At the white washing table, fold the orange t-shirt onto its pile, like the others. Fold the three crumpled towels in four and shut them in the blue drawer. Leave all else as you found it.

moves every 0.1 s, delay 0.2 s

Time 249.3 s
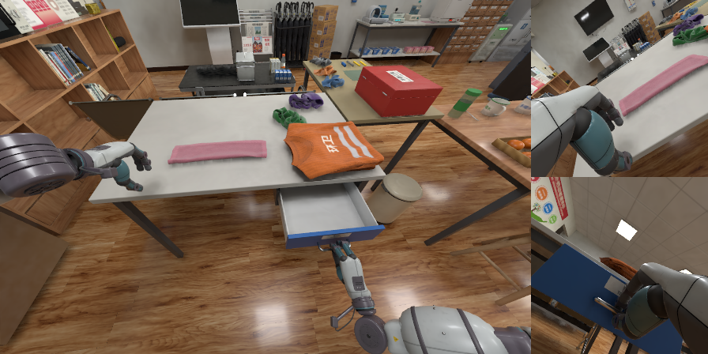C549 R566674312492550586495413550000t521548652i529563653m506563653e656595237 L402601341498599517510517402053t522479653i530406655m506406654e328544219 E494549

R499498486
R499498487
R499499487e501498500
R499499486
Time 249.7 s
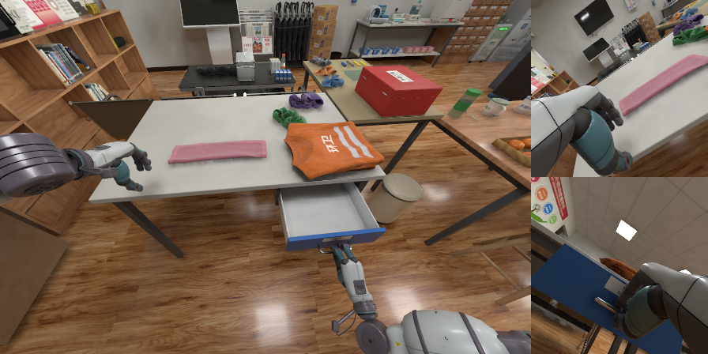C549 R566674309492550586495413550000t521548652i529563653m506563653e656595236 L402601341498599517510517402053t522479653i530406655m506406654e328544219 E494549

R499498486
R499498486
R499498487
R499498487
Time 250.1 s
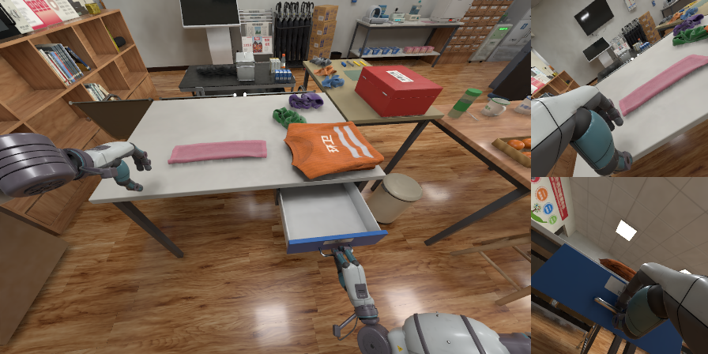C549 R566674306492550586495413550000t521548652i529563653m506563653e656595236 L402601341498599517510517402053t522479653i530406655m506406654e328544219 E494549

R499498487
R499499486
R499499486
R499498486
